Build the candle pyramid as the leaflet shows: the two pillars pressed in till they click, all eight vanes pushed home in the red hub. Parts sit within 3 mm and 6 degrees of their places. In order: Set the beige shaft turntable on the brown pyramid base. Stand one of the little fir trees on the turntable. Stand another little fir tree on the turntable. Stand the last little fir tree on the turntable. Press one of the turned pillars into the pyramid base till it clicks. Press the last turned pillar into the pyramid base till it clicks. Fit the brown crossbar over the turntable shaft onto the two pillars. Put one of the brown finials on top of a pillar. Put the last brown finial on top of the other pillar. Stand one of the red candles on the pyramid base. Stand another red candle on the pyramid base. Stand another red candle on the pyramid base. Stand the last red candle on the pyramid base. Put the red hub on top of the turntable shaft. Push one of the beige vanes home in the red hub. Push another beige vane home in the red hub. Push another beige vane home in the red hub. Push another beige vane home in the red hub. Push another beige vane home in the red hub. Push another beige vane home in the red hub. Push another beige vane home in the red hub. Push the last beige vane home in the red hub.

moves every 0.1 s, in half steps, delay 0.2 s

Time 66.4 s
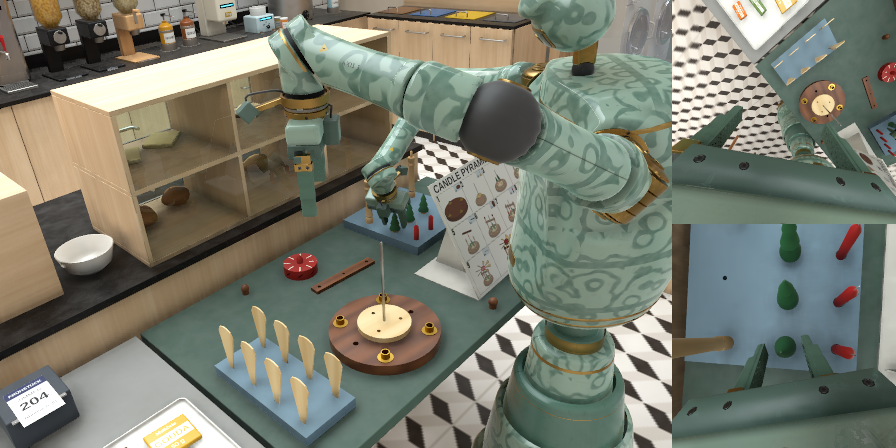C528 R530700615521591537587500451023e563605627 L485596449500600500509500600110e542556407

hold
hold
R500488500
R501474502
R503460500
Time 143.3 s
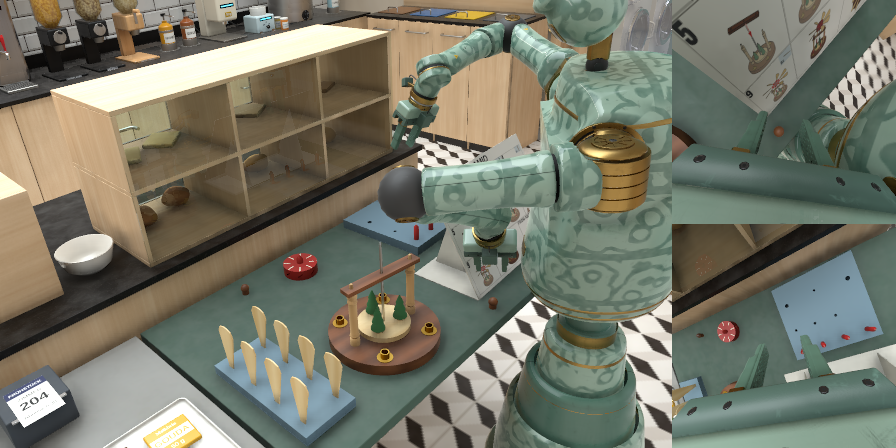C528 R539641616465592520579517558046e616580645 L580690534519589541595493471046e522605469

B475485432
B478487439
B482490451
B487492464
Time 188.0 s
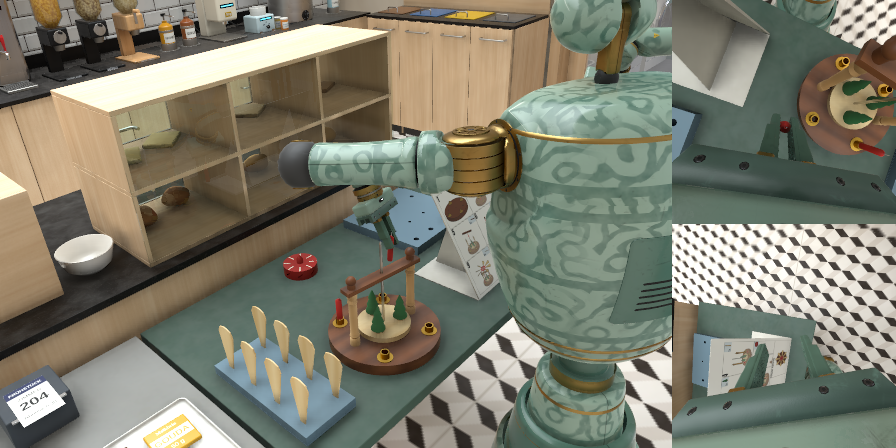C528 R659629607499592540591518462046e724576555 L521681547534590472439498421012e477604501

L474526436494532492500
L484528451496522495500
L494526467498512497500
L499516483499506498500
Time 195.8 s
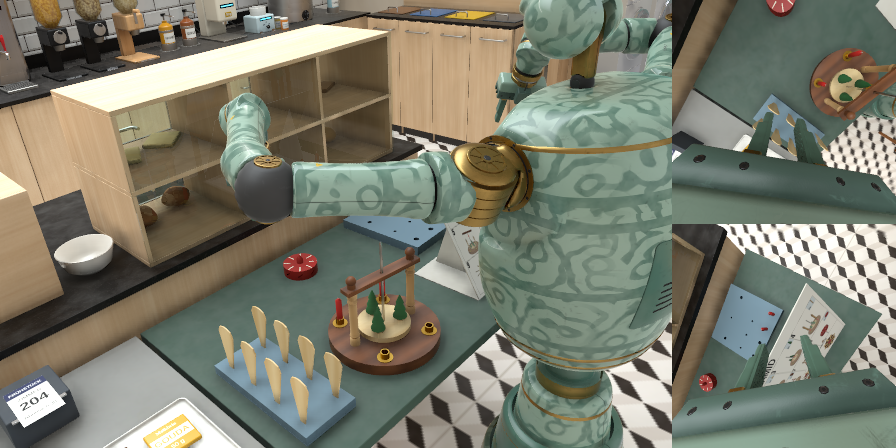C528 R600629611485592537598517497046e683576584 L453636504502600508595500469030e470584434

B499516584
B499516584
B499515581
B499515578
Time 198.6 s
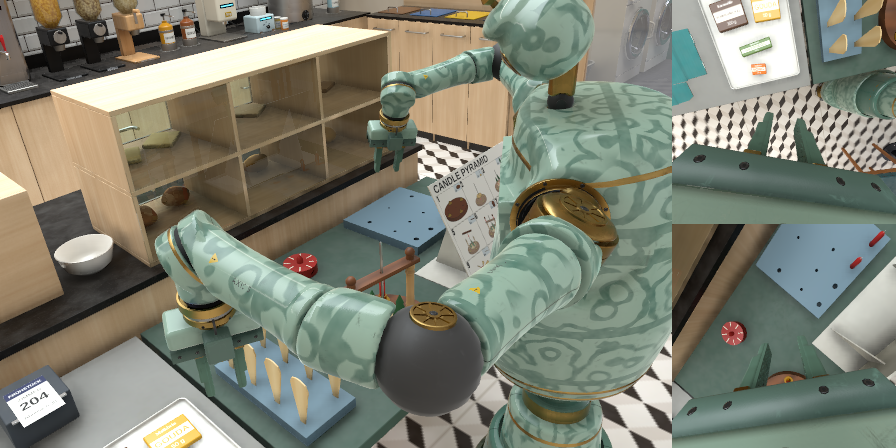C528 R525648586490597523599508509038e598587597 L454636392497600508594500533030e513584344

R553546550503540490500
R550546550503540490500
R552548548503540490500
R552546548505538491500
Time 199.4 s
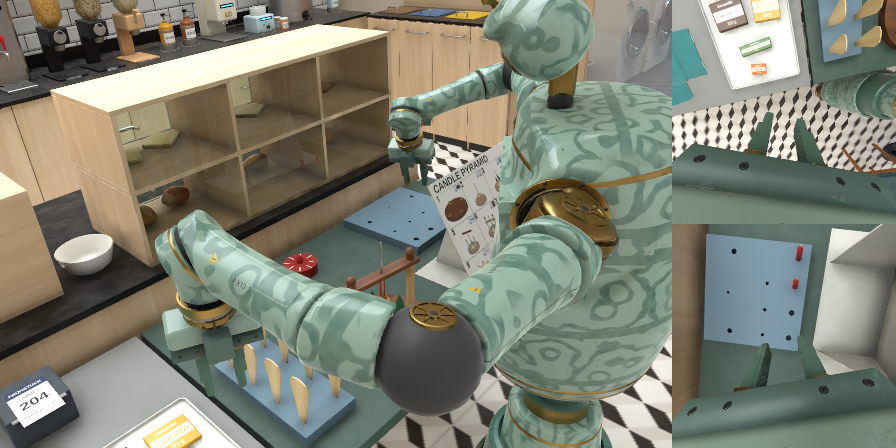C528 R545666605515596524590497456038e605594597 L454636392497600508594500533030e513584344

R549548545511538491500
R549550545512538490500
R546550545514536492500e486512498
R542548540515534493500
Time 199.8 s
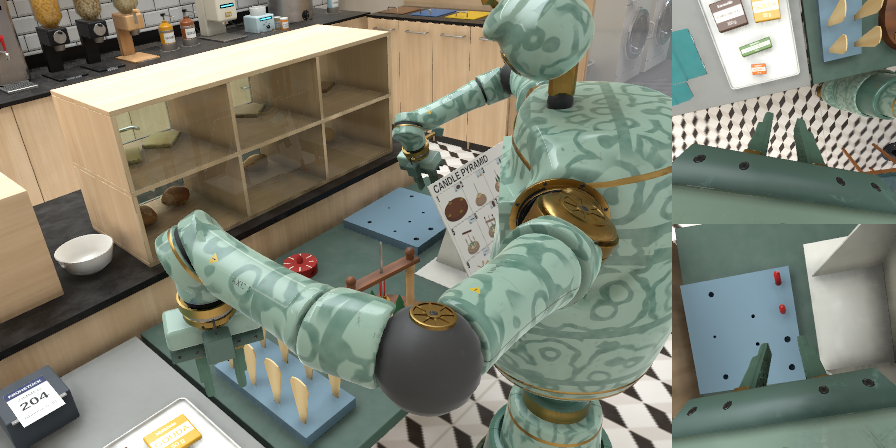C528 R557678616531592525571495430038e604596597 L454636392497600508594500533030e513584344

R540548534513532494500
R530542525509522495500
R520534515505512496500
R509518508504504499500
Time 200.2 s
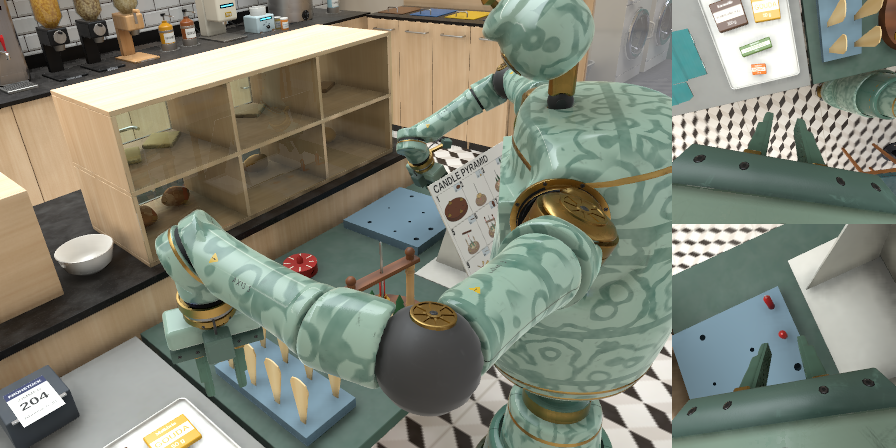C528 R565687623541588525555498416038e601598598 L454636392497600508594500533030e513584344

hold
hold
hold
hold
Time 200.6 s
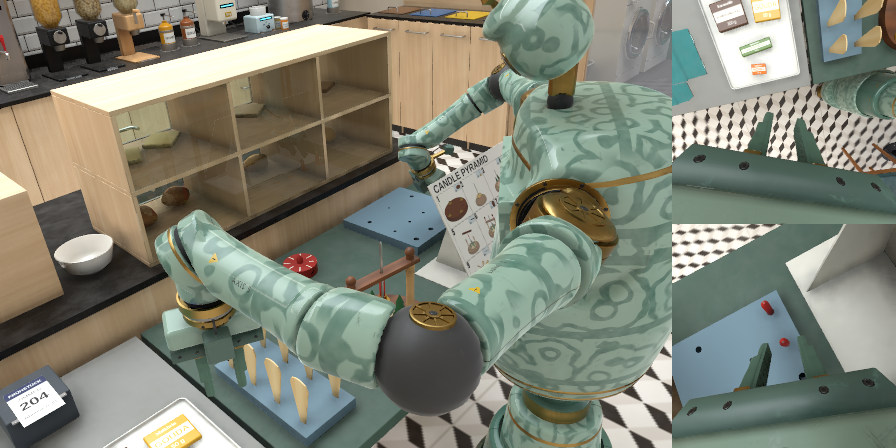C528 R566690624542587525552500415038e599599598 L454636392497600508594500533030e513584344

hold
hold
R500498500
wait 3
R502510503
R507524505500502500500
R511538507
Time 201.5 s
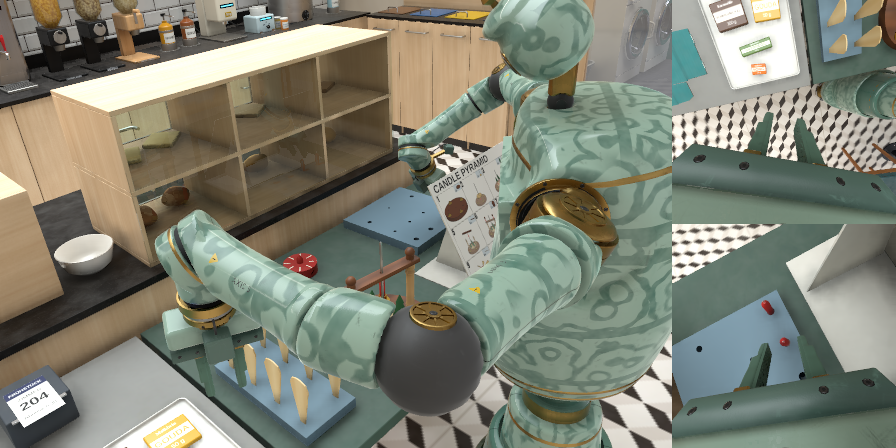C528 R566690625542587525552500415038e598600598 L454636392497600508594500533030e513584344

R511544507
R509540505
R508532504
R505518503
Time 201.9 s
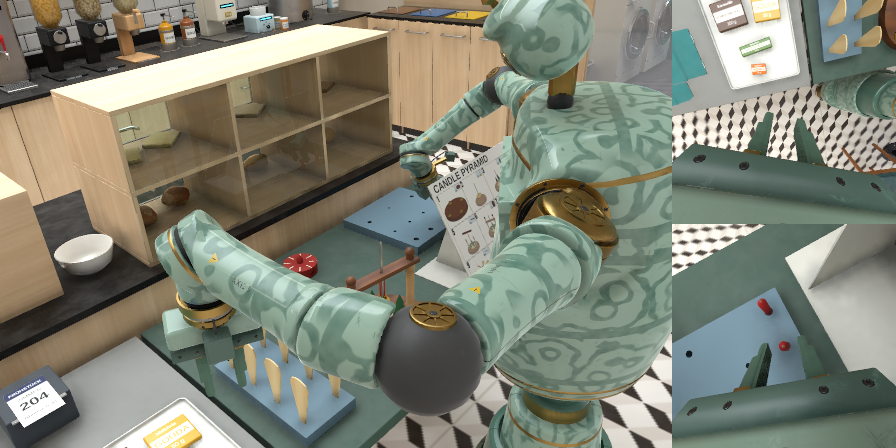C528 R568697626543587525551499414038e595602597 L454636392497600508594500533030e513584344

R501506502
hold
hold
R502498499500500500462
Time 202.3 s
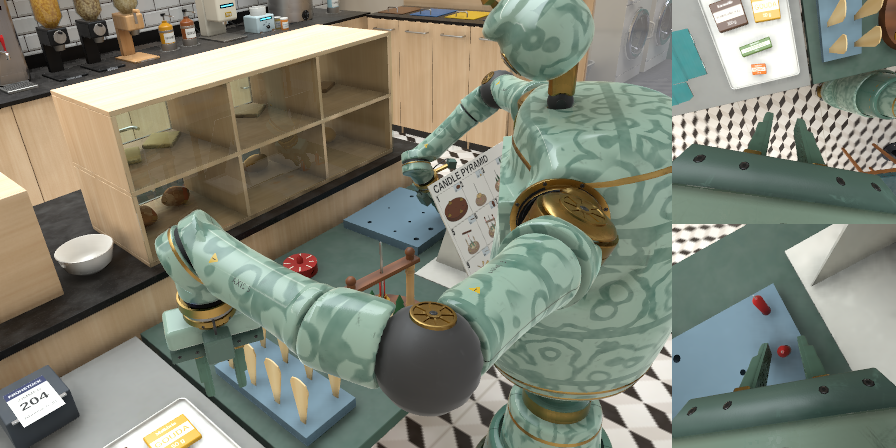C528 R569702627543587525551500414038e594603597 L454636392497600508594500533030e513584344

hold
hold
R500500500
hold
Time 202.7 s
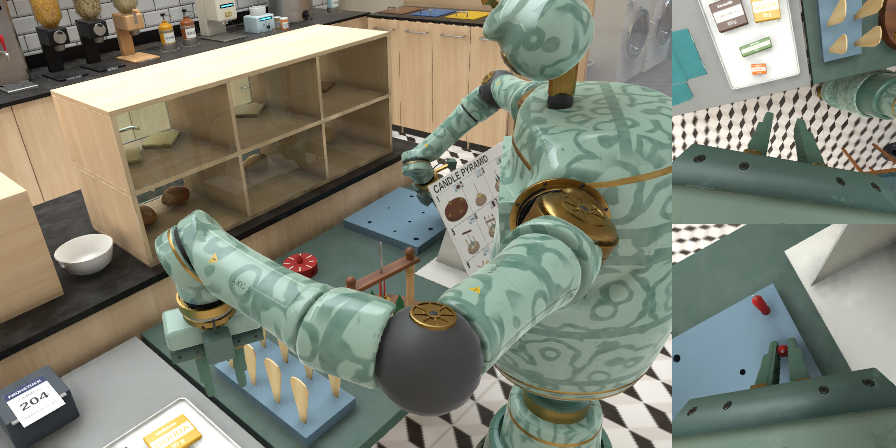C528 R569701627543587525551500414012e594603597 L454636392497600508594500533030e513584344

hold
R500482500
R502464499
R503444500
R500432497
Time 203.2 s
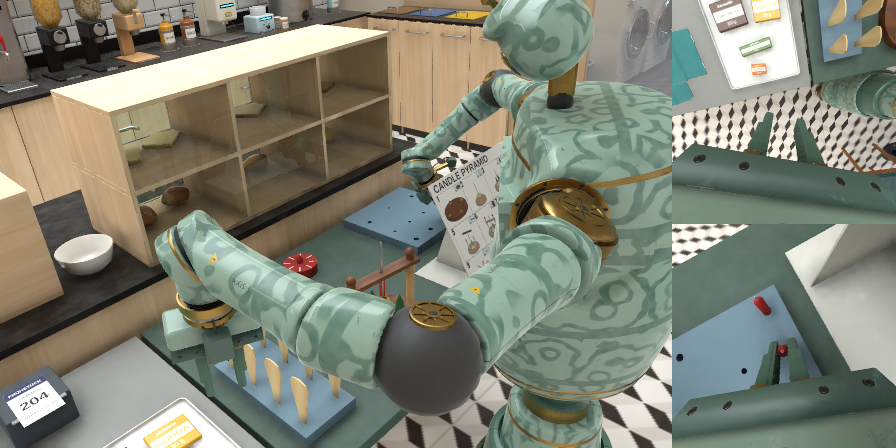C528 R569699627543587525552500414012e594603597 L454636392497600508594500533030e513584344

R486428486
R469430471
R451430452499498498500
R440430438499494498500
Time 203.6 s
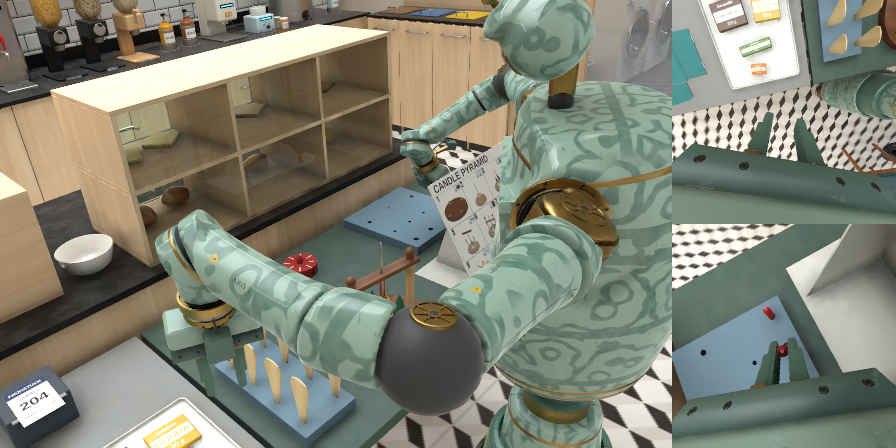C528 R567686624542587525552500414012e602599597 L454636392497600508594500533030e513584344

R435434429498490501500
R437438425498486501500
R439440421497484500500
R439442418497484500500
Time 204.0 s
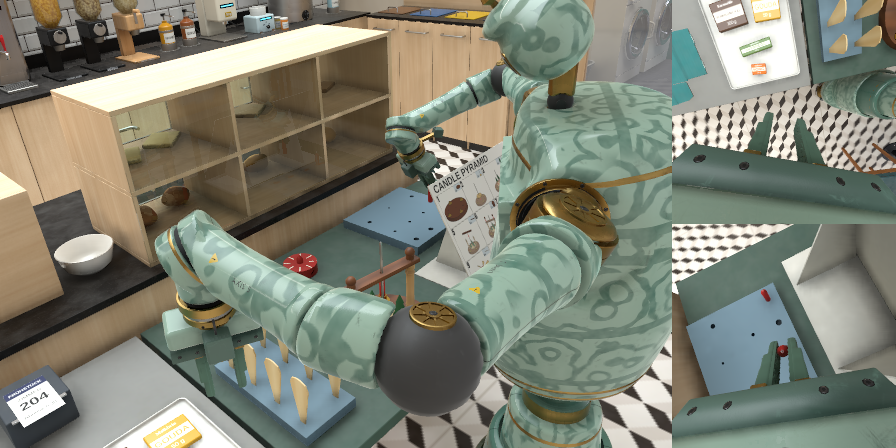C528 R555672612540588527556500417012e599596598 L454636392497600508594500533030e513584344

R440444412498482501500
R443446410498482501500
R448448409498484501500
R451450406497484500500
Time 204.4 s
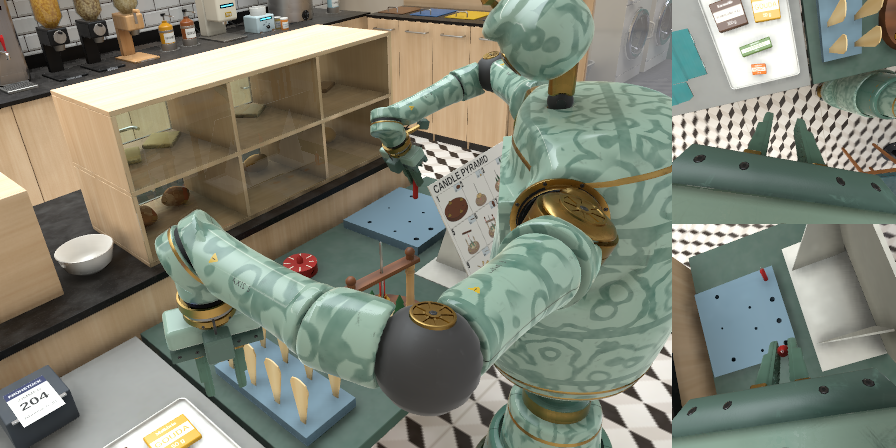C528 R542660595536588531566500425012e590592597 L454636392497600508594500533030e513584344

R454452404497482500500
R456456400497482500500
R459458397498484501500
R464460393498484501500
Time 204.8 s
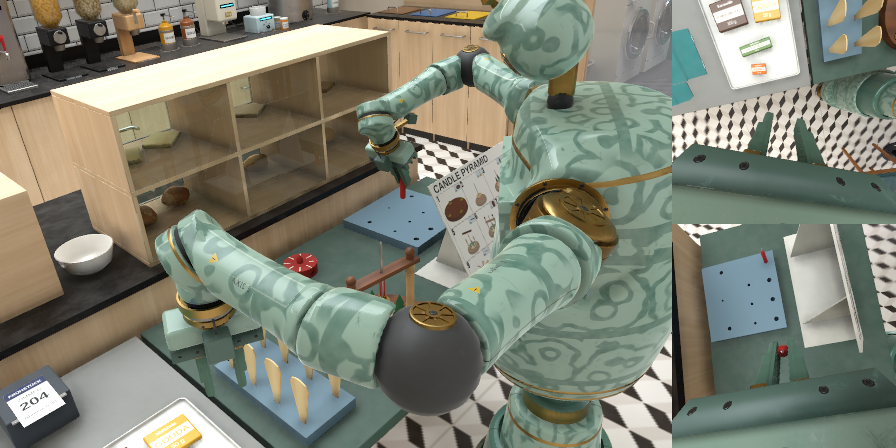C528 R532650576531588535575499434012e576587595 L454636392497600508594500533030e513584344

R468462393498482501500
R472466392498482501500
R477472391498484501500
R480476388499484498500
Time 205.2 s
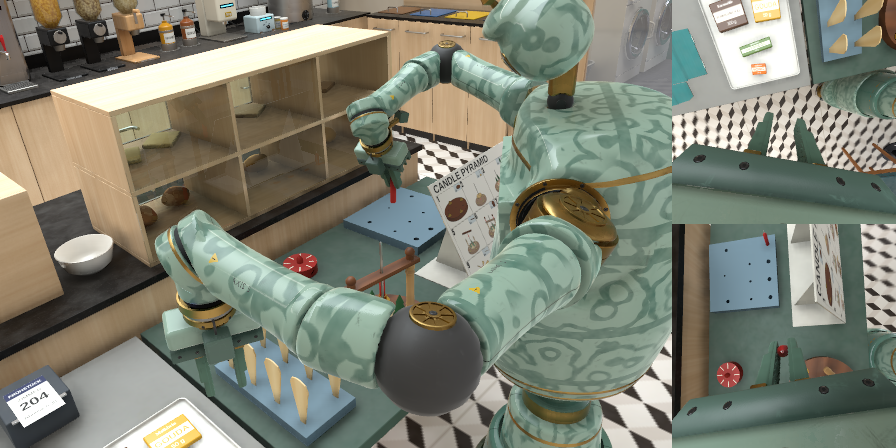C528 R524641552525589539584500445012e555581584 L454636392497600508594500533030e513584344

R484480384499482498500
R488484382500482500500
R494492384500482500500
R499498383500482500500
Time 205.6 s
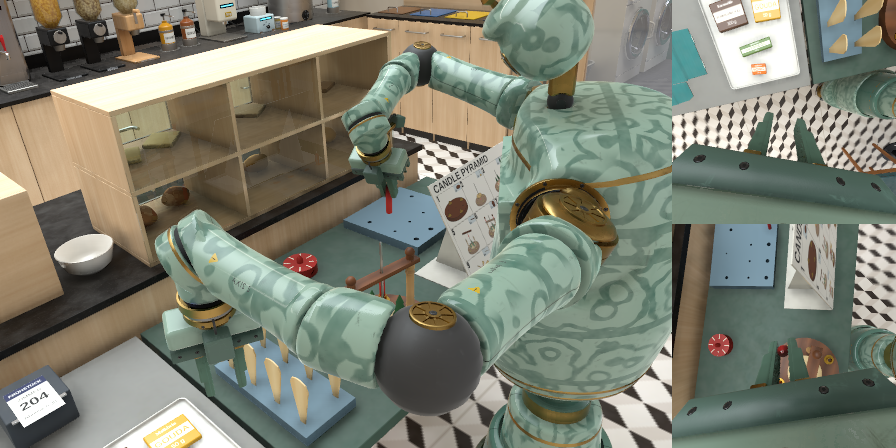C528 R520636529520588542590501456012e538578569 L454636392497600508594500533030e513584344

R503508382500484500500
R507518384500484500500
R511532389499482498500
R513544395499482498500
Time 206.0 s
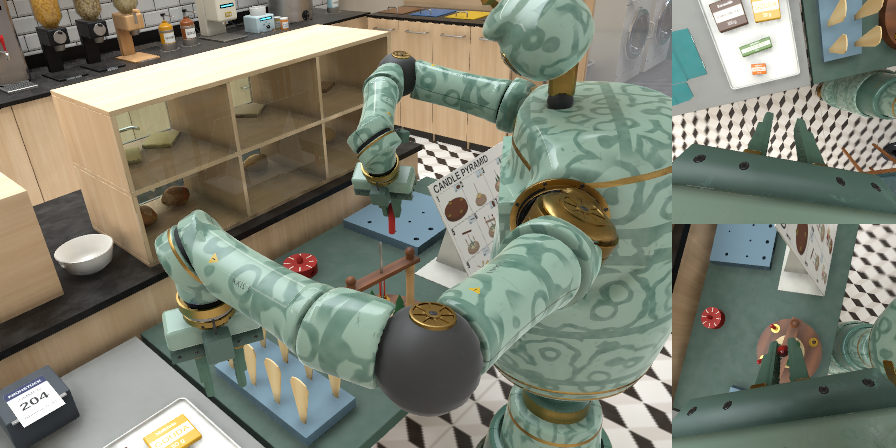C528 R519638505515588546594501467012e525579549 L454636392497600508594500533030e513584344

R512562403500482500500
R509578416500484500500
R501594438500486500500
R492606458500488500500e494576448
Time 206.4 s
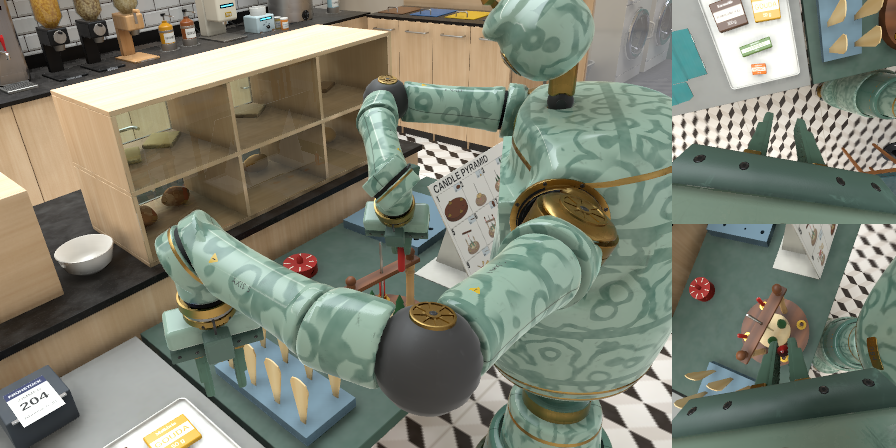C528 R521648487510587549597501478012e520585533 L454636392497600508594500533030e513584344

R481612479500492500500e499580467
R473610496e504576486
R468602511
R467588516
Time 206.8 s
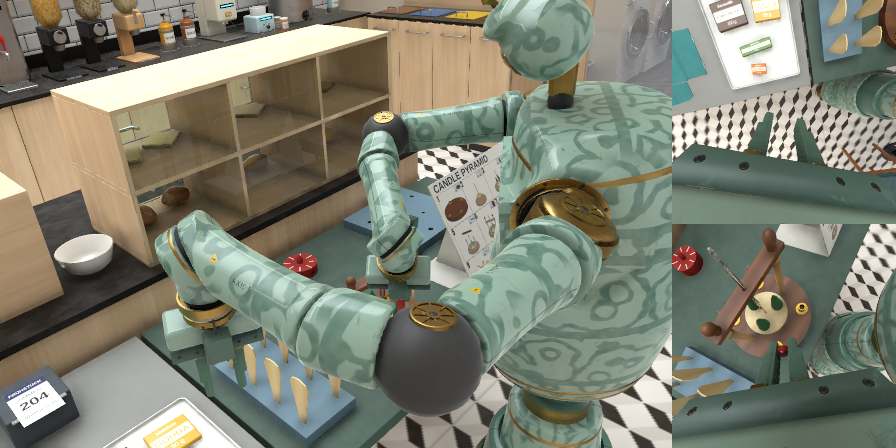C528 R518669480508586550599500484012e518599521 L454636392497600508594500533030e513584344

R471568518
R477550516
R486528511498498501500
hold
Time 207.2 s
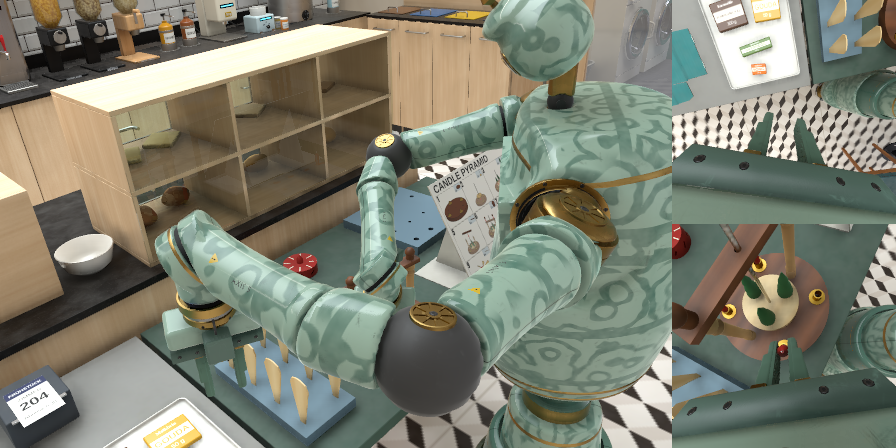C528 R512686484508586550599500484012e519611521 L454636392497600508594500533030e513584344

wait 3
R502500499
hold
R502500499
hold
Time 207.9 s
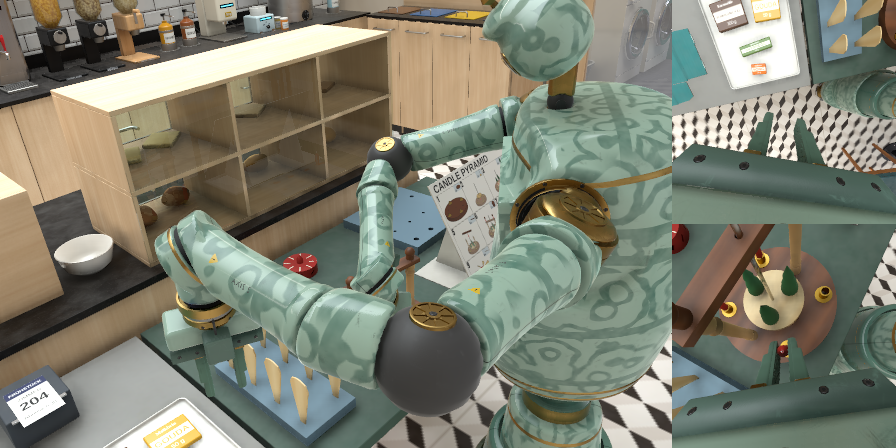C528 R511688485507586550599500485012e520612521 L454636392497600508594500533030e513584344

hold
R500504500
R501510502500502500500
R501514502
R500514500
R500516500
